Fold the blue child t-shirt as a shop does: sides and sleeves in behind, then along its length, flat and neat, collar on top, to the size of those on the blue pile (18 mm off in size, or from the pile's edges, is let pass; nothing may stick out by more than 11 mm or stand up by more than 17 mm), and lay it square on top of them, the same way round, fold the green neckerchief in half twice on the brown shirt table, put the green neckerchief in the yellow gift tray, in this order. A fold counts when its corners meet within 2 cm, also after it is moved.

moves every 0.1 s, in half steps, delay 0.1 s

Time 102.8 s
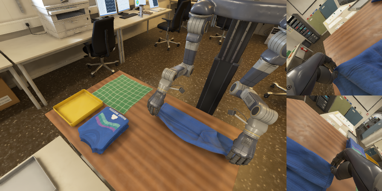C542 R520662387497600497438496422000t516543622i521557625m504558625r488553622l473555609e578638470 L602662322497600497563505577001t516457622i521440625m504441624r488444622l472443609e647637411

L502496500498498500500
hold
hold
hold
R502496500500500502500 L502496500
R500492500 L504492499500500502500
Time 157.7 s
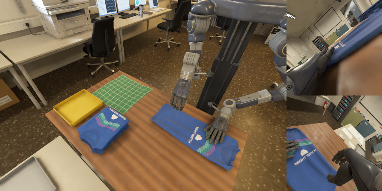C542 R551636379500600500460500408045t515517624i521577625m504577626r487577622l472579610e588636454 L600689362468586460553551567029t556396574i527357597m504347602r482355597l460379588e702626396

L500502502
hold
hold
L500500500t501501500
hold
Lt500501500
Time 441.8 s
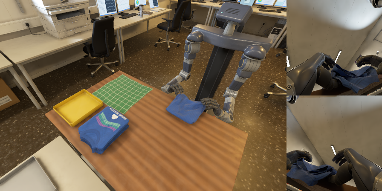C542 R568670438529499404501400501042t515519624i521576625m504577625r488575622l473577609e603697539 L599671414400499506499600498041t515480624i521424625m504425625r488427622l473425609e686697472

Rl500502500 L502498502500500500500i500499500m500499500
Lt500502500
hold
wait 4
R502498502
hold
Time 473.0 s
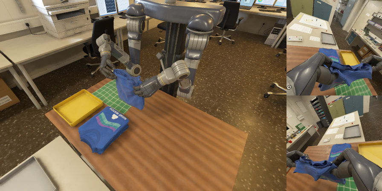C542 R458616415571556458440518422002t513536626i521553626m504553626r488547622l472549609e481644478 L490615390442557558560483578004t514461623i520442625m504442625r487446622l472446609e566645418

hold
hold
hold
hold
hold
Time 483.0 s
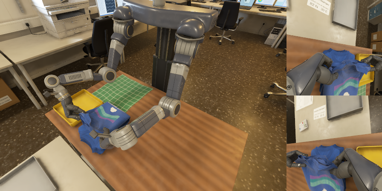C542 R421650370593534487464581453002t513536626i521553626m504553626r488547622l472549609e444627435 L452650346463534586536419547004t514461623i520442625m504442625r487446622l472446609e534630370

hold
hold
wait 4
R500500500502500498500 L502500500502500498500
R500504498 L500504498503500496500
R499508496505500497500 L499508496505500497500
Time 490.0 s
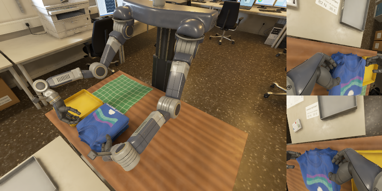C542 R410652370595529490470587461035t515522624i521572625m504573625r487573622l472574609e431617433 L457652333464529589530413540036t515478624i521427625m504427625r488427622l472425609e531621361

R490490513495498503500i500501500l500501500 L513490494495502503500t500501500m500499500r500499500l500499500
R492488515495498505500l500501500 L515488494493502503500
R490484515495498507500t500499500i500501500m500501500r500501500l500501500 L515486492491502505500t500501500i500499500r500499500l500499500e515500494
R492484515493496507500i500501500 L517486493491502505500
R492482515493496507500i500501500l500501500 L517484495491504505500t500501500i500499500m500499500r500499500l500499500
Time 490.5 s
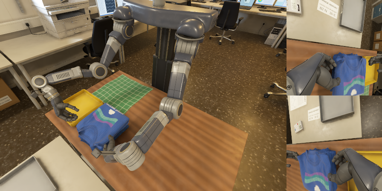C542 R407649373594533491466583455038t515520625i521573625m504574626r487574622l472576609e431618434 L461649331465533587534417545038t514479624i521427625m504426625r488426622l472424609e535622361

R492484513495498507500 L515486496491504503500
R492486511495498507500 L513488496493502503500
R494490509495498505500 L509490497493502503500
R499492508497498504500 L506492499
hold
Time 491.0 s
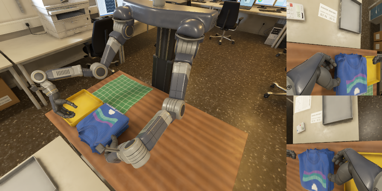C542 R404646375592538491463579451039t515520625i521574625m504574626r487574622l472576609e432619435 L464647329466538586537421549039t514480624i521426625m504426625r488425622l472424609e536623361

R502498502
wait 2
R502496502498498502500t500499500m500501500r500501500 L502496502498502502500t501501500i500499500
R502494502497496504500i500501500l500501500 L502494502494504501500t501502500r500499500l500499500
R502492502497492508500 L502492502489508502500
R502490502494490513500t500498500i500502500m500501500r500501500l500502500 L502488502487512504500i500499500m500499500r500498500l500498500
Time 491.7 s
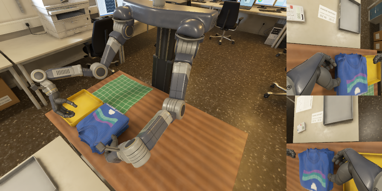C542 R404646376592539492462578450040t515519625i521574625m504575626r487575622l472577609e431619435 L464646329467539586538422550040t515481624i521426625m504426625r488425622l472424609e537622361

R502486502491488517500r500501500 L502486502483514503500t500501500i500499500r500499500
R504484503491486519500t500498500i500502500m500502500r500502500l500502500 L504484503479514503500t500502500i500498500m500498500r500498500l501498500
R504482503491484521500i500501500 L504480503477516504500r500499500
R503480505490484523500t500498500i500502500m500502500r500502500l501502500 L504480503475518504500t500502500i500498500m501498500r500498500l500498500
R503480505490482525500i500501500 L503478505473518504500l500499500
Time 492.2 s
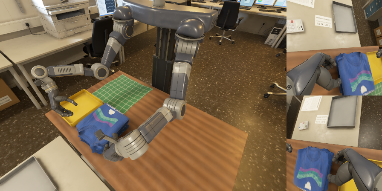C542 R404642376584555500457566438045t515517625i521577625m504577626r487577622l472579609e433621435 L465643329478555581548434558045t515483624i521423625m504424625r488423622l473421609e537622360

R504480503490482525500t500498500i500502500m500502500r500502500l500502500 L501478504473518504500t500502500i500498500m500498500r500498500l500498500
R504480503488484524500i500501500l500501500 L501480504473518506500l500499500
R505480505488486524500t501498500i500502500r500502500l500501500 L503480505473516506500m500498500l500498500
R505482505490486525500i500501500r500501500 L503482507475514504500t500501500i500499500r500499500l500499500
R506484503492486523500i500501500m500501499r500501500l500501500 L503484507477512502500t500501500i500499500r500499500l500499500
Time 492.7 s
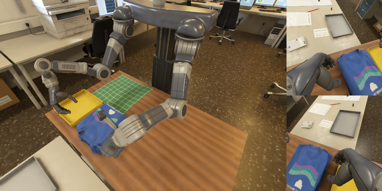C542 R404638377568573505454548425049t515515625i521579625m504579626r487580621l473581609e436624437 L466638329488573567560452564049t515485624i521421625m504421625r488421622l472418609e539623360

R506486503493488521500t500499500i500501500 L501486506477512502500t500501500r500499500
R506486503493490521500t500499500m500502500r500501500l500502500 L501486506475512502500t500502500i500498500m500499500r500498500l500499500
R506486503492490523500i500501500r500501500 L501486506475512502500
R506486503492488525500t500498500i500502500r500502500 L503484509475510502500t500502500m500498500l500498500
R506484503490488527500m500501500 L503484509473510504500
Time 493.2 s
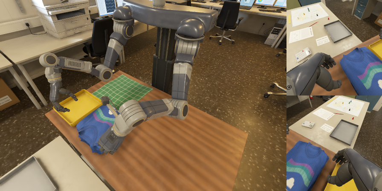C542 R405635377549587506454532417052t515513625i521580625m504581625r487581621l472584609e438627439 L466635330493587549568468566052t515487624i521419625m504420625r488419622l472417609e541624361

R507486505490490527500m500501500r500502500l500501500 L503486507471510504500i500499500r500499500l500498500
R507486505492490527500t500499500m500501500 L503486507471510502500t500501500m500499500
R506486503492492525500t500499500i500501500m500502500l500501500 L503486509471510502500t500502500i500498500m500499500r500498500
R506486503490492525500t500499500m500501500l500501500 L501488508473508504500m500499500e514506504
R505488505490492525500t500498500i500502500m500501500r500501500l500501500 L501488506473506504500m500499500l500499500
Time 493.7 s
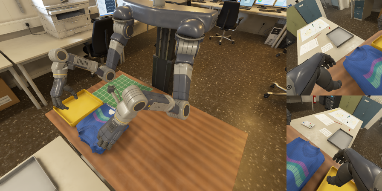C542 R405631377526597501456513411056t515512625i521582625m504582625r487583621l472585609e441631442 L466631330494597525575488565056t515489624i521418625m504418625r488417622l472415609e544627364

R505488505492494525500m500501500 L503488507473506502500m500499500r500499500
R505490505492496523500r500501500l500501500 L503488509475506502500t500501500i500499500m500499500
R506492503493496519500r500501500 L503490509479504503500m500499500
R506492503493496517500m500501500 L503492507481504503500m500499500r500499500l500499500
R506492503494498515500 L501494504484502501500
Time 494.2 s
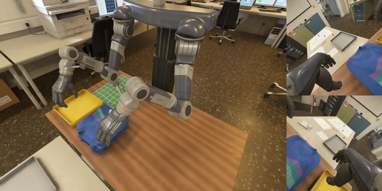C542 R406629378505600494460497408059t515510625i521584625m504583625r487584621l472587609e445635447 L467629331493600503578504562058t515490624i521417625m504417625r488416622l472414609e547630366

R504494503494498513500 L501494504488502502500
R502496502496498510500 L501496504492502501500
L502498502494500501500
R502498502500500502500
hold
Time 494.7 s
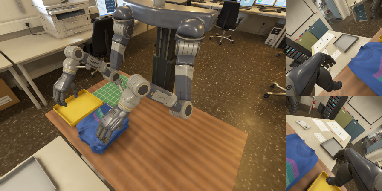C542 R406628378496599491462490408059t515510625i521584625m504584625r487584621l472587609e446636449 L467628331492599493579511561059t515490624i521416625m504416625r488415622l472413609e548631368

hold
Lt501500500i500499500
Lt516494501i500489499m500495501r500499500
Lt543470494i502471494m500481502r499489500l499497499
Lt553446478i504457485m500456495r498469496l496487495
Lt536430460i505454474m500442479r496451483l492478489
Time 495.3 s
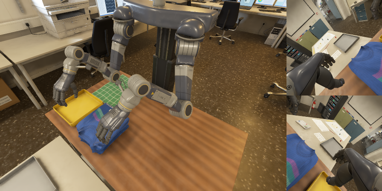C542 R406628378496599491462490408059t515510625i521584625m504584625r487584621l472587609e446636449 L467628331491599494579511561060t546474623i522396622m504403627r487408622l471411609e548631368

Lt501434455i503474483m500455477r496459481l491473482
Lt485457470i501489490r498478486l492477481
Lt489481485i501495494m500491492r499490491l496487487
Lt493494496r499493493
Ri500501500 Lt494498500
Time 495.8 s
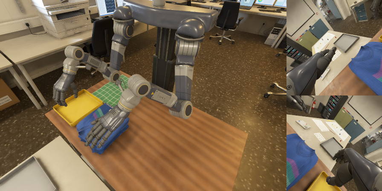C542 R406628378496599491462490408059t515510625i521584625m504584625r487584621l472587609e446636449 L467628331491599494579511561030t561398574i527359599m504347603r483359601l461378586e548631368

Rt516507501i500511499m500504501r500501500 Li500499499l500499499
Rt543530493i501523496m500516501r500512500l499503499 Lt498499500
Rt554554477i504543484m500541496r498533495l495514494
Rt536569460i505546475m501554484r497542489l492524488
Rt498567456i504529481m501544481r496544478l490529481
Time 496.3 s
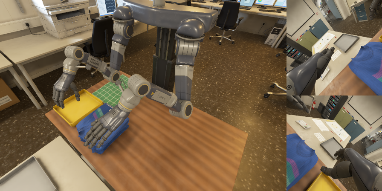C542 R406628378496599491462490408054t567548612i524619616m504615625r486608620l469595606e446636449 L467628331491599494579511561030t556396574i527357597m504346602r482355598l460377585e548631368

Rt486542470m501523485r497528481l494519485
Rt485519487i501507493m500510491l497509491
Rt492507495i500505496m500507493r499505495l499504496
Ri500504496l499504496
R502500502498500500500t497502499 L501500504502500502500
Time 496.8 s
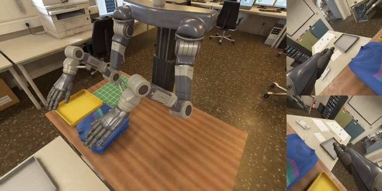C542 R406628378496599491462490408029t558603574i527643597m505652604r482644598l461621588e446636449 L467628331491599494579511561030t556396574i527357597m504346602r482355598l460377585e548631368

R504502503496502497500t498500501l499502497 L499502504501498504500
R506506503493504493500 L499506504503496507500
R508510501489504492500 L499508508506496511500
R508514501487504490500l500501499 L498512510508494515500
R510516502486506488500t501500500l500502498 L498516510509494518500
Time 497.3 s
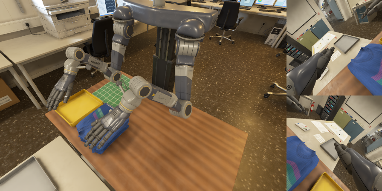C542 R407630378501599484459486410029t555604574i527644596m505653602r482645597l460622587e449639452 L466630332485599497576514563030t556396574i527357597m504346602r482355598l460377585e549634373

R512518500482506485500 L498518510509492520500
R514520500480506485500l500502498 L496520512510492524500
R514522500478508484500 L496522514510492526500
R516522501476508484500 L496524514510492526500
R516524501477506482500 L496524515510492526500
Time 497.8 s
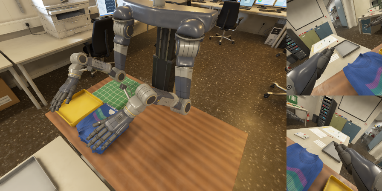C542 R411635377513593467451477416030t556604574i527644596m505653602r482645597l460624585e457643461 L464635335464593504567523570030t556396574i527357597m504346602r482355598l460377585e553642387

R516524499477506482500l499501499 L496524515510492528500
R516524499475506482500 L494524513509494530500
R516524499474504484500 L494524513509494530500
R516524499474504484500 L494524515510494528500
R517522497476504484500 L496522514510494526500
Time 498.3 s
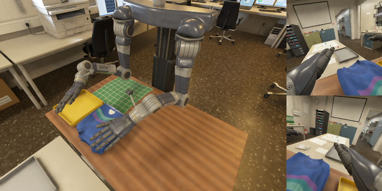C542 R416641375526580446442468425030t556604574i527644596m505653602r482645597l460624583e466646472 L461641339440580509555533577030t556396574i527357597m504346602r482355598l460377585e555646405

R515520496478504484500 L496520514508494526500
R512518498478504486500 L494518511508496524500
R512516498482504487500 L494514509509496522500
R511512498484504487500 L495512507509496520500
R511508496484504487500 L495508507507496517500
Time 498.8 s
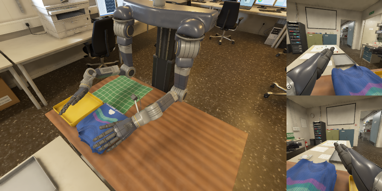C542 R419646374533564430435463434030t556604574i527644596m505653602r482645597l460624583e472647479 L459646342424563512544538582030t556396574i527357597m504346602r482355598l460377585e556647416

R509506495486504488500 L495508507509496518500
R509508495486502486500 L495506507509496518500
R509506493486502484500 L495508507511496518500
R509506493486504484500 L493506507511498518500
R509506493486504484500 L493506507511498518500
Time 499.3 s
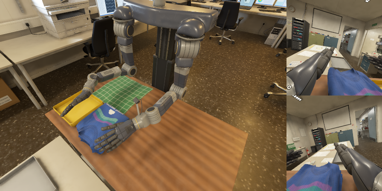C542 R422647371539549422427464442030t556604574i527644596m505653602r482645597l460624583e474646482 L456648343414548514534536587030t556396574i527357597m504346602r482355598l460377585e556646420

R509506493484504483500 L493506505511496518500
R509506493484504483500 L493506507511496518500
R509506493486504486500 L493506507511494518500
R507506493486506486500 L493506505511494518500
R507506493486506486500 L493506505511496518500
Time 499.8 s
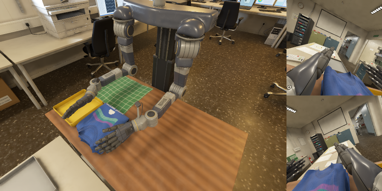C542 R424649369542531415420468449030t556604574i527644596m505653602r482645597l460624583e475646484 L454649345406531514525532591030t556396574i527357597m504346602r482355598l460377585e556646422

R509504493486504486500 L493504505511496518500
R509504493486504486500 L493504505509496518500
R507504495488504486500 L495504505508496515500
R507504495490504488500 L495502503508496513500
R505504495489504490500 L497502504508496513500
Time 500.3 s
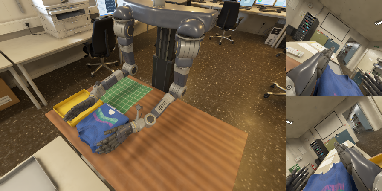C542 R426650367541515410414474456030t556604574i527644596m505653602r482645597l460624583e475646485 L452650346402515513517527595030t556396574i527357597m504346602r482355598l460377585e556646422

R505502497491504493500 L497502504506496511500
R504500499493504495500 L497502504505496509500
R502500498495502495500
R502500500 L500500502501500504500
R502500500498500500500
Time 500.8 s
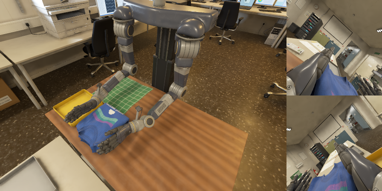C542 R426650366539506408411477461030t556604574i527644596m505653602r482645597l460624583e474646485 L451650346401507510512524596030t556396574i527357597m504346602r482355598l460377585e556646422

hold
hold
hold
hold
R502498500 L500498502
R504498499 L497498504
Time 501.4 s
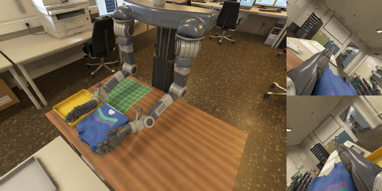C542 R426650366539506408411476461030t556604574i527644596m505653602r482645597l460624583e474646485 L450650346401506511512524596030t556396574i527357597m504346602r482355598l460377585e556646421

R509498497 L497500508
R509498497500498500500 L497500508
R509500497 L494498509500502500500
R511500496500498500500 L493498509
R513500494500498500500 L493500509500502500500
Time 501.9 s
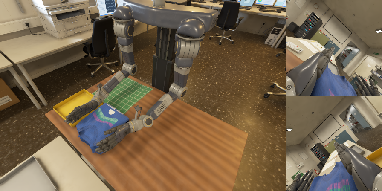C542 R428650364540506409412476460030t556604574i527644596m505653602r482645597l460624583e474646485 L449650348401506512513524596030t556396574i527357597m504346602r482355598l460377585e556646421

R511498494500498500500 L494500509500502500500
R511500494500498500500 L494500509500502500500
R511500496500498500500 L493500509
R511500496 L493500509500502500500
R509498495500498500500 L493498509
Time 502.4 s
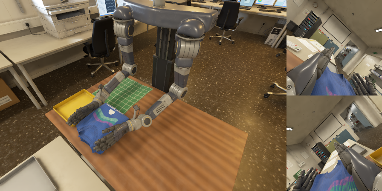C542 R431651363541506409412477458030t556604574i527644596m505653602r482645597l460624583e474646484 L446651350401506513514523596030t556396574i527357597m504346602r482355598l460377585e556646420

R509500495 L494498509500502500500
R509500495 L495500507
R507500497 L497500506
R504498499 L499498506
R504498501500498500500 L499498504
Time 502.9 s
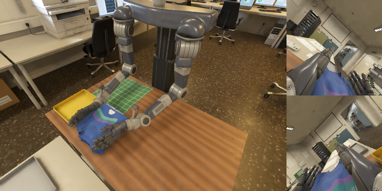C542 R433651361542506410412477458030t556604574i527644596m505653602r482645597l460624583e473646484 L445651351401506514515523596030t556396574i527357597m504346602r482355598l460377585e557646420

hold
hold
L502500502
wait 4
R502500500
L500500502
R502500500
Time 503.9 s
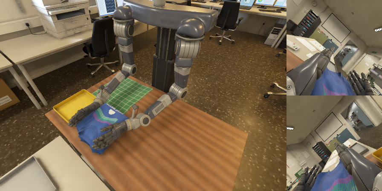C542 R433651361543506410413477457030t556604574i527644596m505653602r482645597l460624583e473646484 L445651352401506514515523596030t556396574i527357597m504346602r482355598l460377585e557646419

R502502500 L498502502500500498500
R502502500502500500500 L497504504
R502502500
R502500500500500498500 L500502502502498500500
R502500500
